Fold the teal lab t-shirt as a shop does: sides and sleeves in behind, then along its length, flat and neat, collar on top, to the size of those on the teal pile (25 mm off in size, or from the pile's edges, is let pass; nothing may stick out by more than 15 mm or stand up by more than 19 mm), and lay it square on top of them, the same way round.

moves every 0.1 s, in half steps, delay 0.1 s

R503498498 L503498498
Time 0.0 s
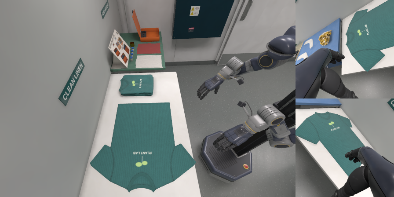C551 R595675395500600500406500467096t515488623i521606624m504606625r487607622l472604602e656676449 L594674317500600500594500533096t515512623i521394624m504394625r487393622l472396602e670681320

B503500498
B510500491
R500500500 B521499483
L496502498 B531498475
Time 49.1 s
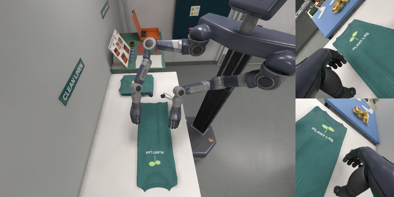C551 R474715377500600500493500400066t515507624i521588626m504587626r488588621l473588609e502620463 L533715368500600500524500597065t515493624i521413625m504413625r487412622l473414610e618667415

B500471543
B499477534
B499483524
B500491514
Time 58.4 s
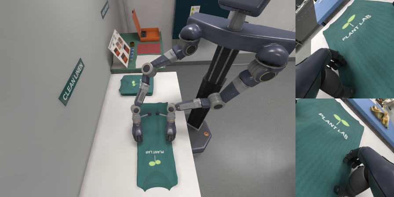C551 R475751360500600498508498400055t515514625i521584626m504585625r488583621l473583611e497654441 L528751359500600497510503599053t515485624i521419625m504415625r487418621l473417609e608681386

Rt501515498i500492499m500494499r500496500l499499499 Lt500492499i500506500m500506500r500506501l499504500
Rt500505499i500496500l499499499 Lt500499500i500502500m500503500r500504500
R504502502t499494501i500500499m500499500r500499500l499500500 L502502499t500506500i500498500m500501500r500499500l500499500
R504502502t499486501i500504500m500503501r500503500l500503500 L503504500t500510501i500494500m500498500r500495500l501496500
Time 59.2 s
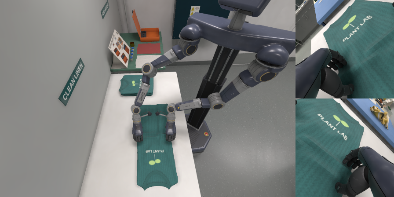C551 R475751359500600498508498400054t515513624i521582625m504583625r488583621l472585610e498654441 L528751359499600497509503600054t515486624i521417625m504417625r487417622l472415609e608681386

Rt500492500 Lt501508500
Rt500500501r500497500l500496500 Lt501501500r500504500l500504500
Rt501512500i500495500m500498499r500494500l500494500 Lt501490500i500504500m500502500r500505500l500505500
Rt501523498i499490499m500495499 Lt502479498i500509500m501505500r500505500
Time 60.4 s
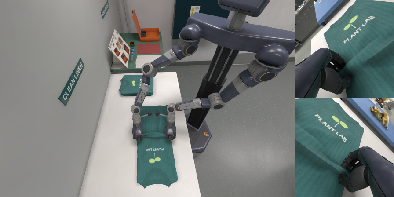C551 R475751359500600497508497400018t516536622i521567624m504569625r488566621l472569610e498654441 L528751359500600497509503599020t516466622i520433624m504430624r487432622l472430609e608681386

Rt499487502i500507501m500505500r500508500l500507500 Lt499512502i501493501m500496501r500494500l500493500
Rt499484502i500509501m500507500r500510500l500510500 Lt499515502i500491501m500494501r500491500l500490500
Rt499485502i500508501m500506501r500509500 Lt500514501m500494500
Rt499487502i500506501m500504501 Lt500512500i500494500r500496500
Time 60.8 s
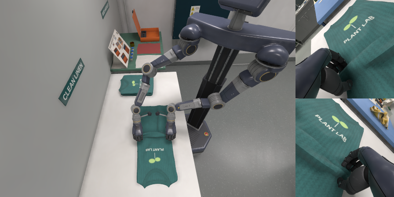C551 R475751359500600497508497400034t515525623i521573625m504575625r488574622l472576610e498654441 L528751359500600497510503599036t515476624i521426625m504426625r487426622l472423609e608681386

Rt500489501i500505500m500503501r500502500 Lt500509500m500497500
Rt500490501 Lt500507500
Rt500491500
Rt500498500r500497500l500498500 Lt500499500i500503500m500503500r500502500l500502500
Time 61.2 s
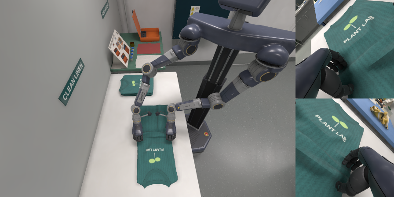C551 R475751359500600498508498400047t515517624i521579625m504578626r488577622l472578610e498654441 L528751359500600497510503599048t515485624i521422625m504422625r487424622l472421609e608681386

Rt501511499i500495500m500497499r500495500l500496500 Lt501487499i500505500r500504500l500504500
Rt502523496i500489499m500494499 Lt502475496i500511499m500506499
Rt503533491i500483497m500491498 Lt503467491i500515497m500508498r500503500l500503500
Ri500486497m500492498r500498500l501497500 Lt502477493m500508498r500504500l500505500
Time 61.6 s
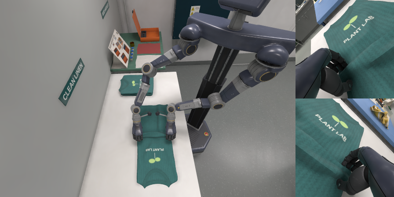C551 R475751360500600498508498400029t516529623i521572625m504574625r488572622l472575610e497654441 L528751359500600497510503599026t516469622i521429625m504427624r487427622l472425609e608681386

Rt500510497i500492498m500494499r500495500l501495500 Lt500494499i500507499m500505500r500506500l500506500
Rt499497502i500497500m500497500r500494500l500494500 Lt499506504i500502501r500507500l500507500
Rt498492504i500499501m500498501r500495500 Lt499508504i500501501r500506500l500505500
Rt498492504i500500501m500499501r500497500l500497500 Lt499507503i500500501m500501501l500504500
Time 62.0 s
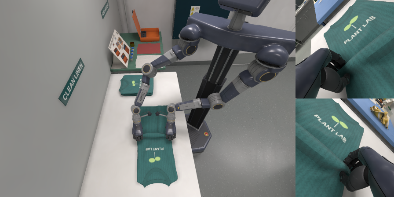C551 R475751359500600497508497400011t517541619i521565624m504568624r488567622l472569610e498654441 L528751359500600497509503599011t516460621i521436624m504433624r487434622l472432609e608681386

Rt499491503i500502501m500501501r500501500l500501500 Lt500508502i500498501m500499501r500499500l500499500
Rt499488503i500505501m500503501r500504500l500504500 Lt499511502i500495501m500497501r500494500l500495500
Rt499486503i500506501m500504501r500506500l500506500 Lt499513502i500493501m500495501r500492500l500492500
Rt499486502i500506501m500504501r500505500l500505500 Lt499512502i500493501
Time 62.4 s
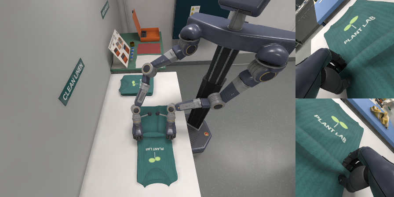C551 R475751359500600497508497400021t516532623i521567625m504569625r488568622l472570610e498654441 L528751359500600497510503599022t515469623i521434625m504432625r487432622l472430609e608681386

Rt499487501i500505500m500503500 Lt500510501i500494500m500496500
Rt500489501 Lt500509501i500495500
Rt500490501 Lm500498500
Rt500496501r500497500l500497500 Lt500501500i500499500r500504500l500504500
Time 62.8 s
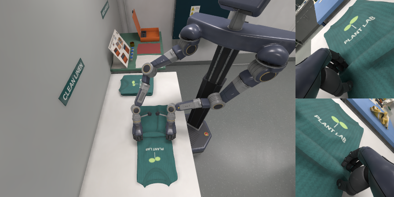C551 R475751359500600498508498400036t515522624i521573625m504573625r488572622l472574610e498654441 L528751359500600497510503599037t515479624i521427625m504427625r487428622l472426609e608681386

Rt501509499i500496500m500498500r500495500l500496500 Lt501491499i500505500m500502500r500505500l500505500
Rt502521495i500490498m500494499r500496500 Lt502480496i500511498m500505499
Rt503531490i500484496m500492497 Lt503471491i499515496m500508498
Rt503526491i500486497m500492498r500498500l500497500 Lt503474491i499514496m500508498r500502500l501502500
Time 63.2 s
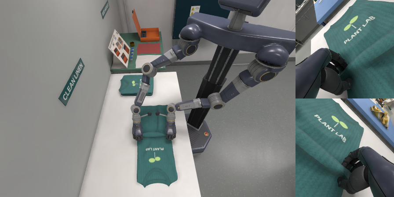C551 R475751360500600498508498400020t516534622i521567624m504569624r488568622l472570610e498654441 L528751359500600497510503599020t516467622i521433625m504430625r487432622l472430609e608681386

Rt501514495m500494499r500496500l500496500 Lt501486495m500506499r500503500l501503500
Rt500505499i500493499r500496500l500495500 Lt500496499i500506499m500503500r500504500l500504500
Rt500506498i499492498m500495499r500495500l501495500 Lt500494499i500507499m500504500r500504500l500504500
Rt500504500i499494499m500496500 Lt500496499i500506499r500503500l500503500
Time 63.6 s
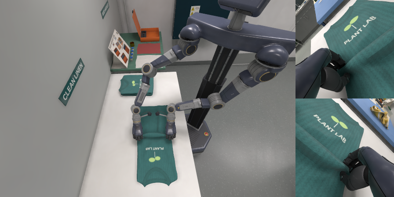C551 R475751359500600497508497400005t517543619i521563624m504564624r488564622l472566610e498654441 L528751359500600497510503599006t516457620i520437624m504435624r487436622l472434609e608681386

Rt500507498i500492498m501496499r500497500l500497500 Lt501490497i500509498m500505499r500503500l500503500
Ri500492498m501496499r500498500 Lt501491497r500503500
Rt501513494i500488496m501493498r500498500l500498500 Lt502485493i500512496m500507498l500502500
Rr500498500 Lt502484493i499513496r500502500l500502500
Rt501516493i499487496m500493498 Lt502483492i499514496m501507498r500502499
Rl500499500 Lt502482492m501507498
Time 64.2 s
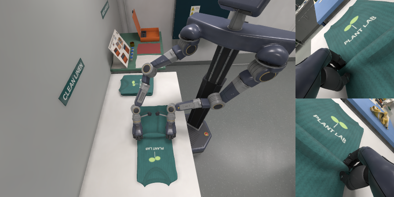C551 R475751359500600497508497400003t517544620i521562624m504562624r488559622l472561610e498654441 L528751359500600497510503599004t517457621i521438624m504437624r487439622l472438609e608681386

Rt502517492i499486495m500492497r500499500 Li500515495m501508497r500503500l500501500
Rt502517492i500485495r500498500l500498500 Lt502481491l500502500
Li500516494m500508497
Rm500492497
Rt502518492
Lt501480490r500502499
Rm501491497r500499500l500499500
Rt501518491i499484494
Rt501519491
Rr500499500 Ll500501500
Lm500508497
hold
Rl500499500
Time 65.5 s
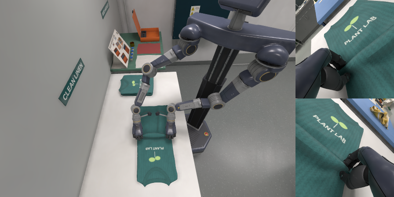C551 R475751359500600497508497400003t517544621i521562625m505562625r488557622l472558610e498654441 L528751359500600497510503599003t517457621i522438625m504439625r487442622l472442609e608681386

Lm501508497
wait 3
R504490502i499483494m500490496 L503490500
R502476503499500498500 L503476500
R501466502r500499500 L503468500498500501500i499517494
R503462500498500501500 L504464502
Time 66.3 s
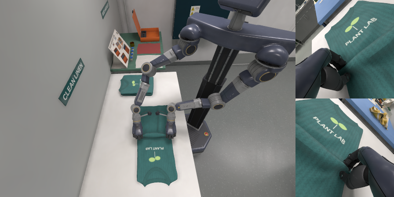C551 R475749360500600497508497400003t517544621i521562625m504561625r488556622l472557610e497653443 L528749359500600497509503599003t517457621i522438625m504439625r487443622l472442609e609682386

R501460502497500500500t502520490r500499500 L504462502497500500500
R501460502497500500500 L504460502497500500500t501479490i498517494
R501458502497500500500e485470514 L503458500496500501500m500508497r501502500
R503456500496500501500e485468514 L503458500496500501500
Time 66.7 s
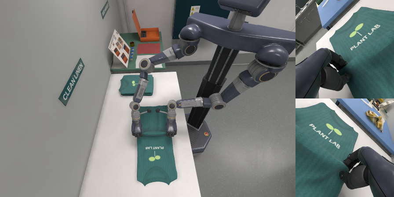C551 R475741360500600495508495400003t517544621i521562625m504561625r488556622l472557610e493647447 L528741359500600495510505599003t517457621i522439625m504439625r487443622l472442609e611683387

R503456500496500501500 L503456500496500501500l500501500
R503454500496500498500 L504454502496500501500
R501452502494500499500 L504454502496500501500
R501450502494500499500 L503454500496500501500
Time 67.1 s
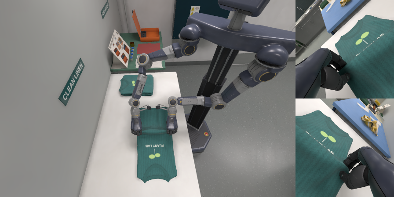C551 R474730360501600492508492401002t517544621i521562625m504561625r488556622l472557610e490639452 L529730359499600491510509599003t517457621i521438625m504440625r488444622l472443609e611683387

R501450502494500499500 L503452500493500500500
R503450500493500500500e493474518 L504450502493500500500
R501450502492500499500e495476519 L502450503493500500500
R502450503492500499500 L502450503491500502500
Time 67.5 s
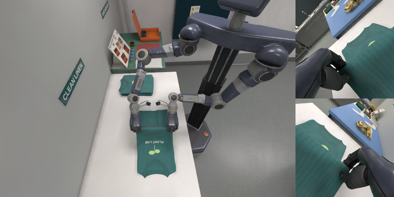C551 R474721360501599487508487401002t517544621i521562625m504561625r488556622l472557610e489635456 L529721359499599487510513599003t517457621i521438625m504440625r488444622l472443609e611683387

R502450503492500499500 L504450502490500500500t502479490
R502448503490500500500 L504450502490500500500
R504448502490500500500 L504450502490500500500
R501448502489500498500 L504448502491500502500i499518493
